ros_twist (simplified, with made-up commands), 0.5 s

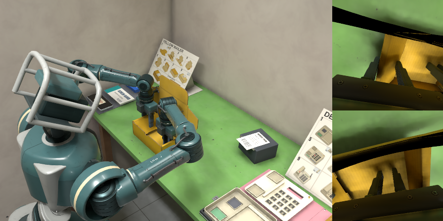R 487 7 835, 0 0 -100, -4 -100 0, 24. L 492 155 868, 1 -1 -100, -4 -100 1, 40. Base. Camera -250 -874 1816, 52 63 -57, 77 -64 0

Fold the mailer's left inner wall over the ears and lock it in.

right_twist: {linear: {x: 0.000, y: 0.000, z: 0.000}, angular: {x: 0.00, y: 0.00, z: 0.00}}
right_gripper: {position: 0.023}
left_twist: {linear: {x: 0.002, y: 0.028, z: -0.004}, angular: {x: 0.01, y: 0.01, z: 0.00}}
left_gripper: {position: 0.026}
cmd_vel: {linear: {x: 0.000, y: 0.000}, angular: {z: 0.000}}
